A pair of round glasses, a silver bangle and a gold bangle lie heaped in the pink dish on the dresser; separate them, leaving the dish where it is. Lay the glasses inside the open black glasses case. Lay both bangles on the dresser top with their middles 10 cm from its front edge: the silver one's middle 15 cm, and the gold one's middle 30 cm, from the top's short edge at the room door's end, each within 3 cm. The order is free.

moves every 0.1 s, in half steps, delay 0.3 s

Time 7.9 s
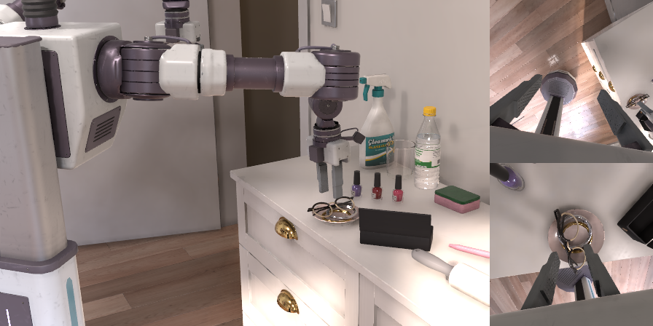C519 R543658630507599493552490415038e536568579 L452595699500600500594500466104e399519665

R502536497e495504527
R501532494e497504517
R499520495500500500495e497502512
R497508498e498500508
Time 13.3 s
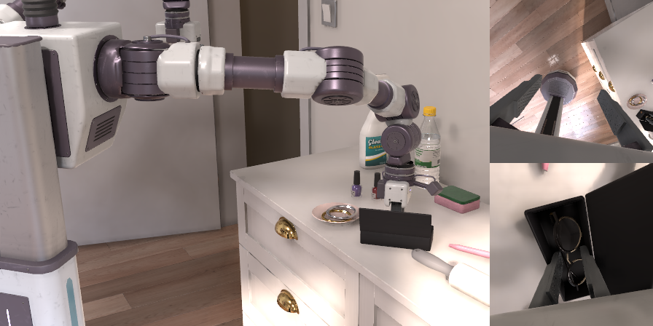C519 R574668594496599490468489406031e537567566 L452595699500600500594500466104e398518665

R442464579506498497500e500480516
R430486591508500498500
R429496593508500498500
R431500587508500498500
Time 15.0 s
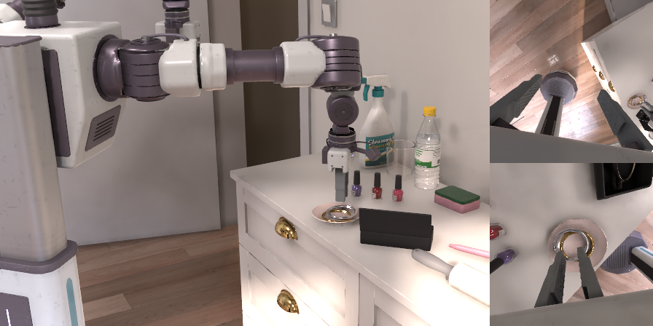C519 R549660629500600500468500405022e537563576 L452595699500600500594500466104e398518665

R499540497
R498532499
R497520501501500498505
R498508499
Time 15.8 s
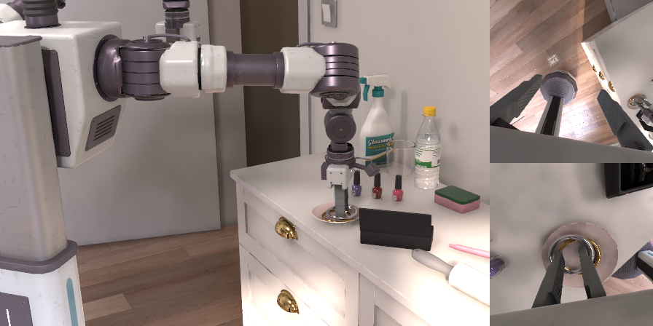C519 R549670630503600502468503405027e537567577 L452595699500600500594500466104e398518665

R496498500
hold
hold
hold
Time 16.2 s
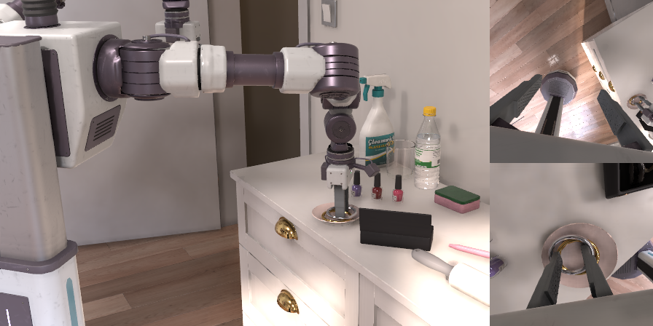C519 R549670629503600502468503405036e537567577 L452595699500600500594500466104e398518665

R497484501
R495468504
R487450522
R476444544e499476541
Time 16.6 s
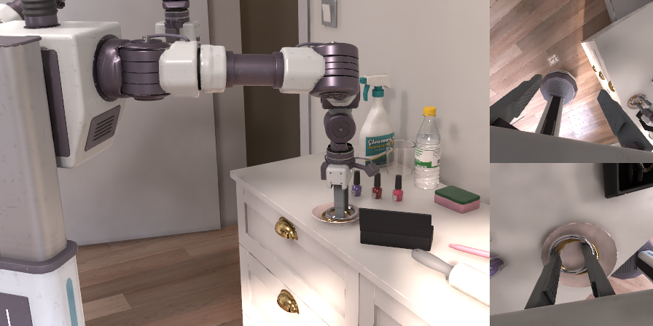C519 R549669629503600502468503405038e537567577 L452595699500600500594500466104e399518665

R463458575
R455482596499500502500
R449496607
R451498608499500502500
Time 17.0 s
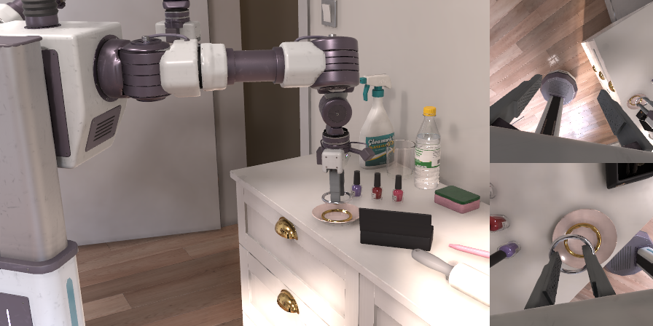C519 R544659641503600502468503405038e536563582 L451595699500600500594500466104e398518665

R450498605499500502500
R448498604
R449498607
R451496608500500500500
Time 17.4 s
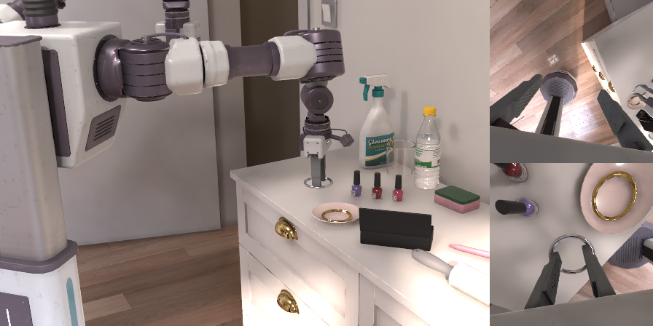C519 R534660663501600501468501405038e530564604 L452595699500600500594500466104e399518665

R450498605499500502500
R450506601
R460526581
R471542557e383556589
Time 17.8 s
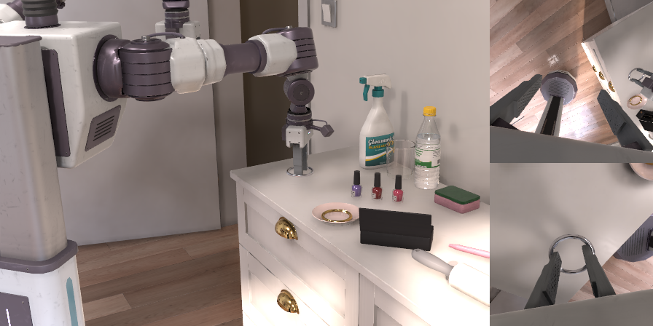C519 R524660685500600500468500405038e515566627 L452595699500600500594500466104e398518665

R485546530e401560562
R493540512e430552536
R498528499e463536515
R497516494e480524507
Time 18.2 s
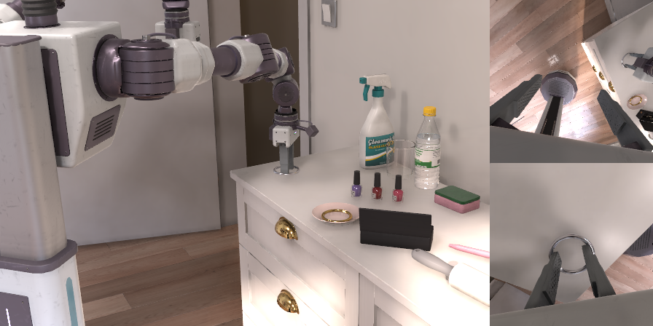C519 R519667696499600500468499405038e494575644 L452595699500600500594500466104e399518665

R497506494e492512502
Re495508501
hold
hold
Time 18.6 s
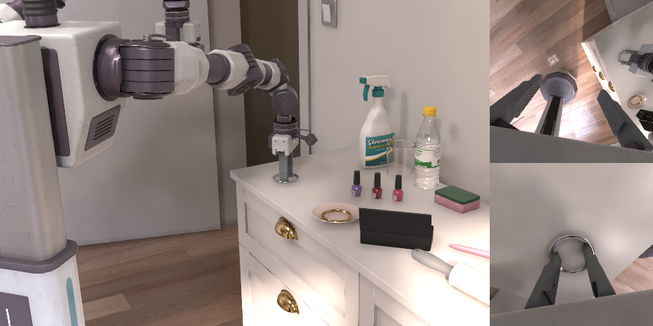C519 R520672697500600500468500405038e489580646 L452595699500600500594500466104e399518665

hold
hold
R495496493500500500490
R495492493500500500490
R495482493500500500490
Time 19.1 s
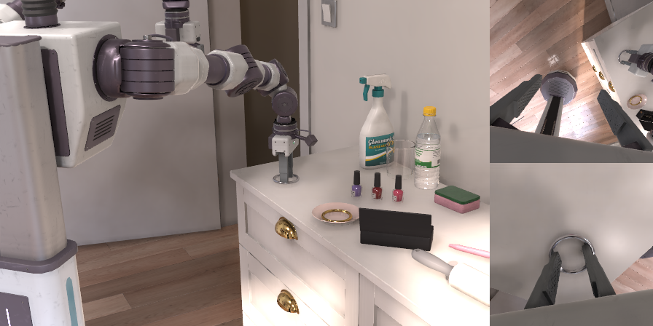C519 R520672697500600500468500405038e489580646 L452595699500600500594500466104e399518665

R496466491500500500490e519474495
R498442483500500500494e555444477
R504422470e582426455
R516434437e604438429
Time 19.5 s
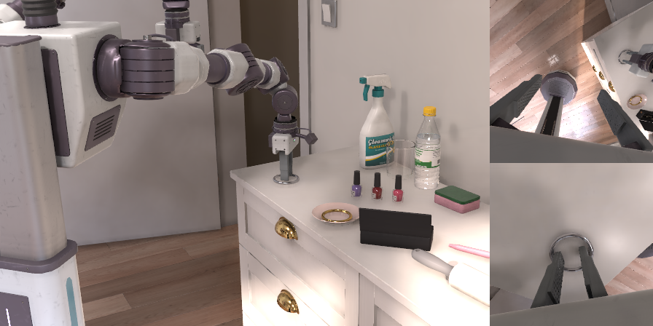C519 R520669697500600500468500405023e491577645 L452595699500600500594500466104e399518665

R526460408e605460411
R535482393e592472403
R535492393e574476409
R533498392e565490408
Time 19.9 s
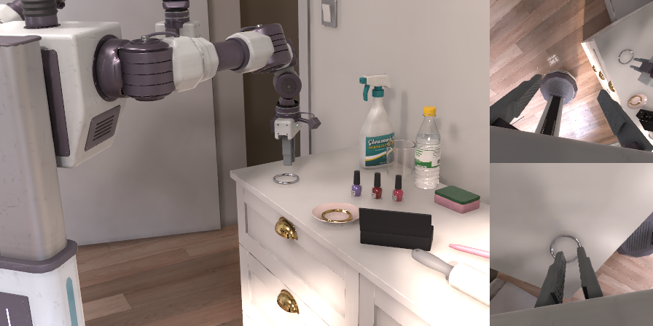C519 R523657686500600500468500405022e512564631 L452595699500600500594500466104e399518665

R533500392e555498407
R536500391e548500406
R537498394e539494409
R537498394e532496410
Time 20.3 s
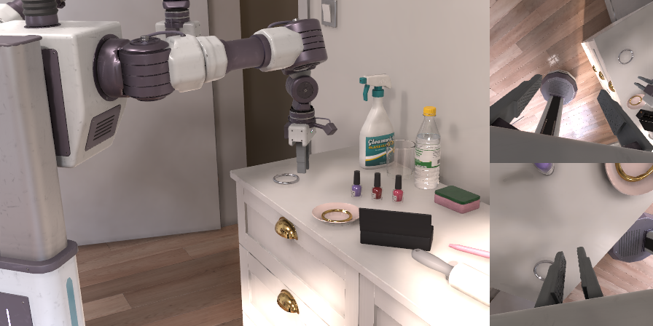C519 R532657662500600500468500405022e527560610 L452595699500600500594500466104e398518665

R535498397e524504412
R533498404e519506416
R528500412e514504425
R523504430
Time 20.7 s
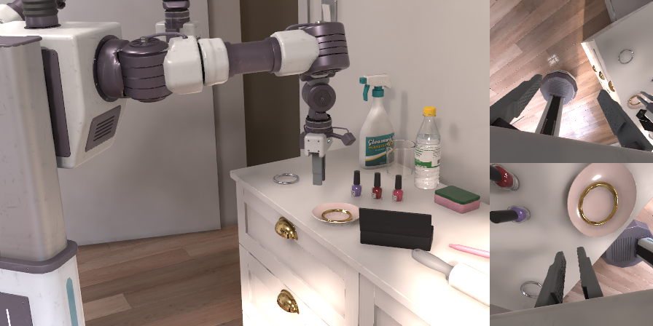C519 R539657644500600500468500405022e535560589 L452595699500600500594500466104e399518665

R516508445
R510510467
R504512481
hold
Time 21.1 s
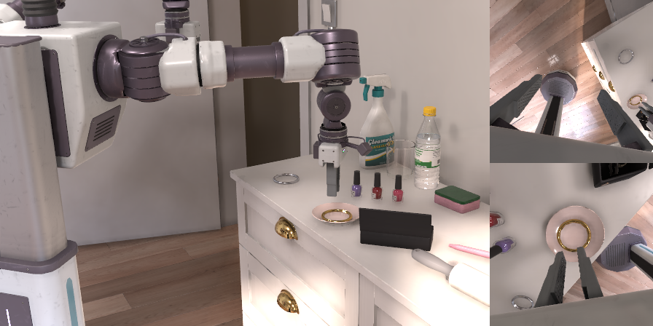C519 R545658628500600500468500405022e537561575 L452595699500600500594500466104e398518665

hold
hold
R497512501
R501528503501500498500
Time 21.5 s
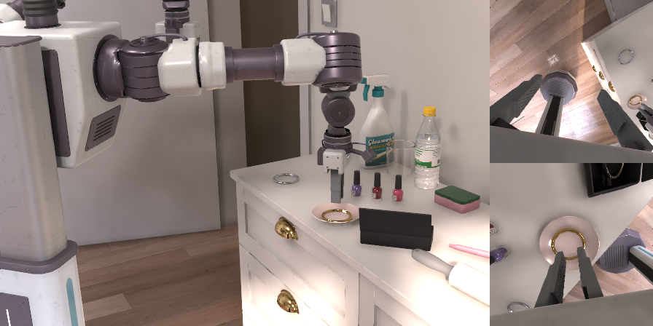C519 R546660627500600500468500405022e537561574 L452595699500600500594500466104e398518665

R501544503
R502548501
R499540502
R498524499501498498505
R498508499
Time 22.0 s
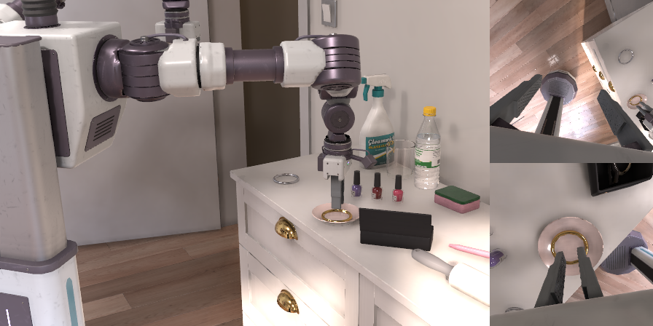C519 R546668627500600500468500405022e537564576 L452595699500600500594500466104e398518665

R497502498500500500500
hold
R496498500500500500515
hold
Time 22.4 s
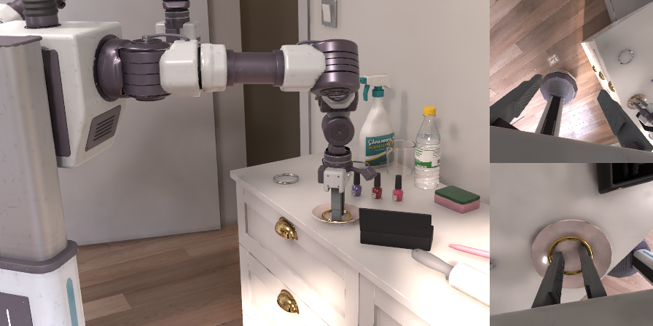C519 R547671627501600500469500405027e537566578 L452595699500600500594500466104e398518665

hold
R497500498
hold
hold
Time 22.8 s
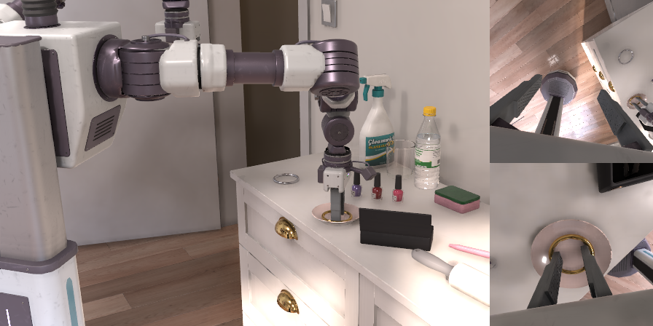C519 R546671628500600500469500405036e537566578 L452595699500600500594500466104e398518665

R496484495
R496466500
R491444520
R483434541
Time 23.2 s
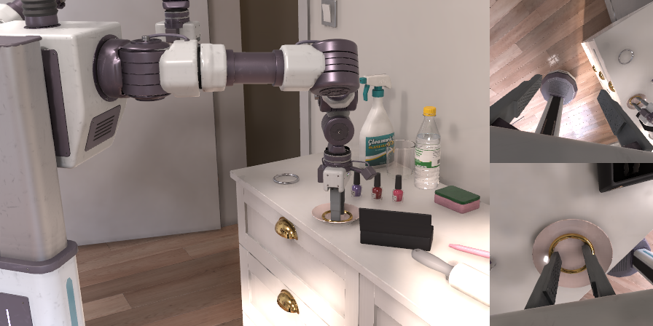C519 R546671627500600500469500405037e537566577 L452595699500600500594500466104e399518665

R473450574e492476569
R466478598
R463498610
R462506608
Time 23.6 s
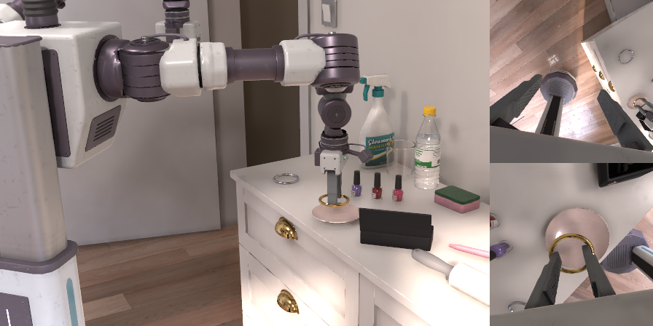C519 R544660636500600500469501405038e536561582 L452595699500600500594500466104e398518665

R469524588
R475540562
R485548533
R495542513
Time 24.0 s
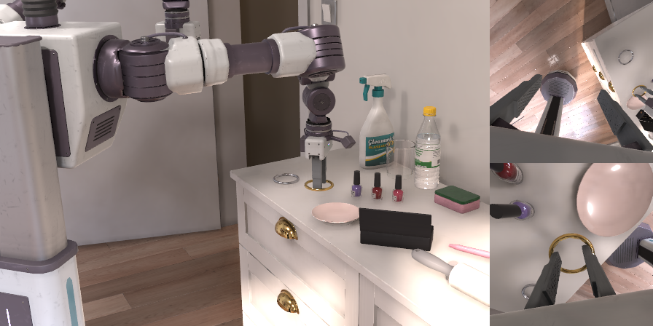C519 R536663659500600499469499405038e530563604 L452595700500600500594500466104e399518665

R498532503
R498520499
hold
hold
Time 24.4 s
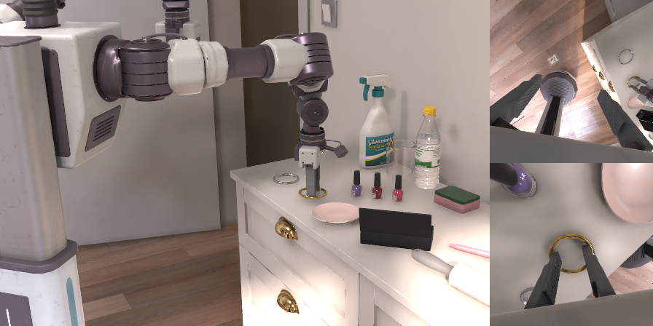C519 R535671662500600500469500405038e527568610 L452595699500600500594500466104e398518665

hold
R497496498500500500486
R497494498
R498482499
R498466499
